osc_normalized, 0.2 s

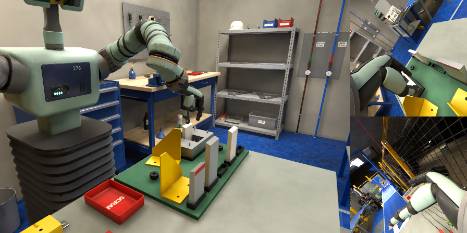R 387 -235 523, 82 57 -7, 57 -82 -2, 81, tips 13 -10 103, 18 89 104, 3 90 105. L 588 78 200, -1 1 -100, -29 -96 -1, 16, tips 12 -19 105, 12 -60 106, 5 -36 62. Base. Camera 880 -461 401, -53 80 -30, 83 55 0

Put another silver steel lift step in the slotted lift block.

[0.000, 0.000, 0.000, 0.000, 0.000, 0.000, -1.00, 0.000, 0.000, 0.000, 0.000, 0.000, 0.000, 0.000, 0.000, 0.000, 0.100, -0.146, -0.001, -0.001, -0.002, -0.416, 0.60, 0.000, 0.000, 0.000, 0.000, 0.000, 0.000, 0.000, 0.000, 0.000, 0.000, 0.000, 0.000]
